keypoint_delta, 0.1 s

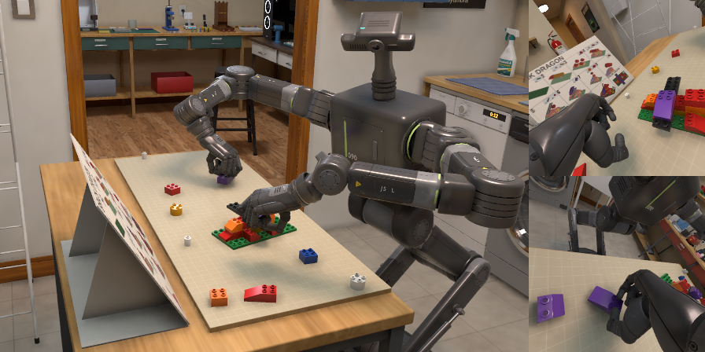R -94 608 1580, -1 100 0, 95 0 -31, 8, tips 18 30 107, 18 62 108, 7 44 69, -10 40 61, -21 39 55. L 12 549 1126, -21 95 22, 97 23 -9, 14, tips 18 -26 107, 17 -67 107, 6 -43 74, -10 -40 66, -21 -39 60. Base. Camera 642, 1 35 94, 100 -4 0

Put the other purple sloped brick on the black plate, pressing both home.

R505477479503500496495500502t500502499i501496499m500500497r500500498l500500499 L500500500504501500496499501t500500500i500500500m499500500r500500499l500500500 B500500500
